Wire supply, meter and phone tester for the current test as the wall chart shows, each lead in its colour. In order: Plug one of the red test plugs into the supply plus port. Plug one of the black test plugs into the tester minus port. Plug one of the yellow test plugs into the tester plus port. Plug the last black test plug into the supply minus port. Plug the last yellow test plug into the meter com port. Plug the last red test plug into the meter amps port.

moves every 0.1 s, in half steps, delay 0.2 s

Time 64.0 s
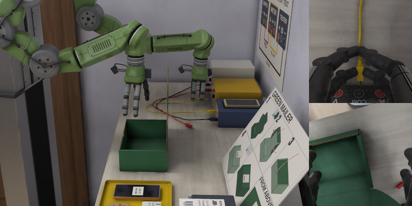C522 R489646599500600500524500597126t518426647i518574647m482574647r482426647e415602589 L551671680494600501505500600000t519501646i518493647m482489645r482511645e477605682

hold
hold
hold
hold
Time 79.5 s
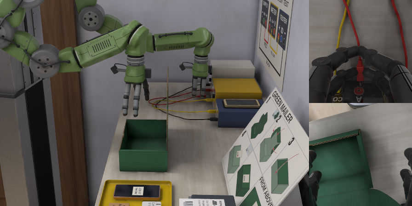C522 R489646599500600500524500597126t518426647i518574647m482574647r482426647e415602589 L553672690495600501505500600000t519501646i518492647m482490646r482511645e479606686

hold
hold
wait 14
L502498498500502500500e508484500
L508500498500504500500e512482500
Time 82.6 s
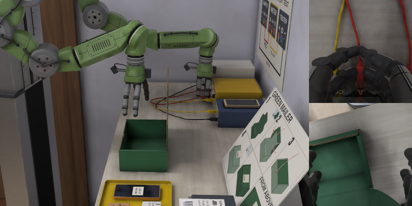C522 R489646599500600500524500597126t518426647i518574647m482574647r482426647e415602589 L557672689494600501507500600000t519501646i518492647m482490646r482511645e484602686

L520492496
L522494496
hold
L514494498m500541470
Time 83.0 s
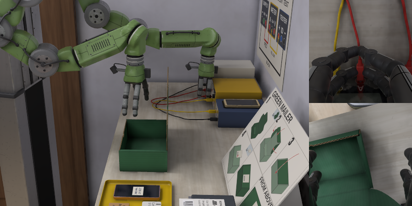C522 R489645599500600500524500597126t518426647i518574647m482574647r482426647e415602589 L559671689494600501507500600000t519501646i518492647m482490646r482511645e487600686

hold
hold
L506494498
L500494498
L496496500
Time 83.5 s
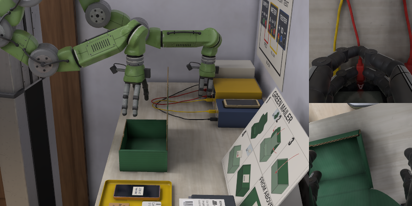C522 R489645599500600500524500597126t518426647i518574647m482574647r482426647e415602589 L560672689493600501507500600000t519501646i518492647m482490646r482511645e487600686

L492498500
hold
hold
Lt499469478i500545465r500460472
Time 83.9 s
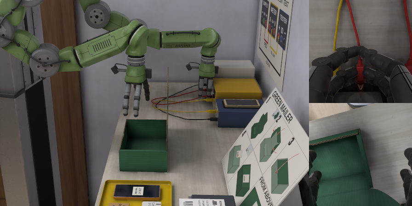C522 R489646599500600500525500597126t518426647i518574647m482574647r482426647e415602589 L559672689495600501507500600000t519501646i518492647m482490646r482511645e486601686

Lt499483488i500531479m500528483r500473484
Lt500513499i500498496m500498498r500502498
Lt500529500i500473499m500476501r500524501
Lt500534501i500469501m500471501r500528502
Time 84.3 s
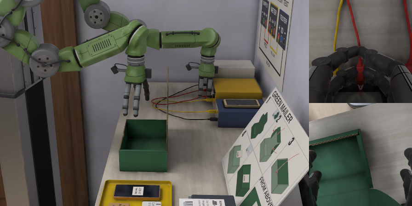C522 R489646599500600500524500597126t518426647i518574647m482574647r482426647e415602589 L559672689495600501507500600000t518502646i518493647m482489646r482511645e485601686

Lm500474501r500525502
Lt500511500m500480500r500511500
Lm500481501r500502500
Lm500481501
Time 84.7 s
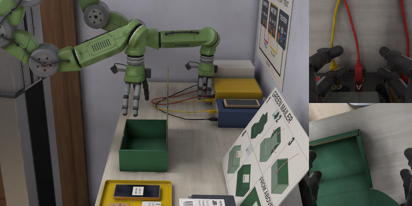C522 R489646599500600500524500597126t518426647i518574647m482574647r482426647e415601589 L559671690495600501507500600055t519536647i518465647m482472645r482537647e485601686

Lm500480501r500499500
Lm500479501
Lm500478501
L498502490m500477501
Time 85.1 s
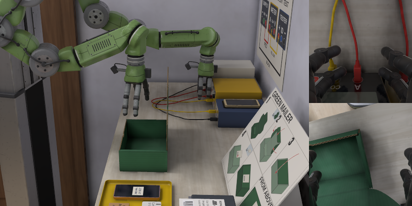C522 R489646599500600500524500597126t518426647i518574647m482574647r482426647e415602589 L559671690495600501507500600059t519538647i518463647m482469645r482538647e485601686

L500502490m500476501
L498502490m500475500
L494494492m500474500
L486482492500500500500m500473500
L476468494
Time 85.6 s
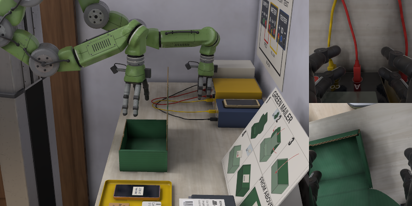C522 R489646599500600500524500597126t518426647i518574647m482574647r482426647e415602589 L559671690495600501507500600059t519538647i518463647m482468646r482538647e485601686

L466454496m500478499
L450436500m500502500
L436426504m500516501
L426436506m500518501
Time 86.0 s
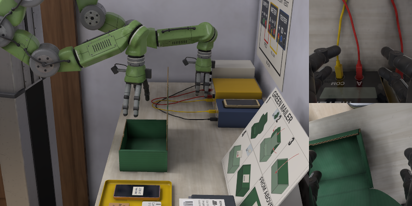C522 R489646599500600500525500597126t518426647i518574647m482574647r482426647e415602589 L555665689495600501507500600059t519538647i518463647m482443646r482538647e480601686

L424454504m500512500
Re502498500 L434472502e450504500
L450486502
L472496500
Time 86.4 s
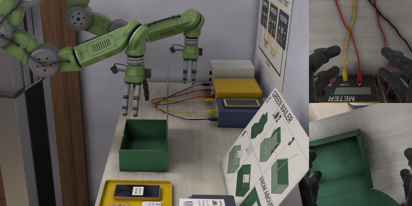C522 R489646599500600500524500597126t518426647i518574647m482574647r482426647e415601589 L538651690496600501507500600059t519538647i518463647m482460647r482538647e464602686

L490498500m500501500
hold
hold
hold
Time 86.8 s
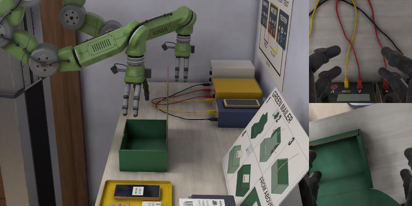C522 R489646599500600500524500597126t518426647i518574647m482574647r482426647e415601589 L534650691496600501507500600059t519538647i518463647m482461647r482538647e461602686

hold
hold
L496498500
hold
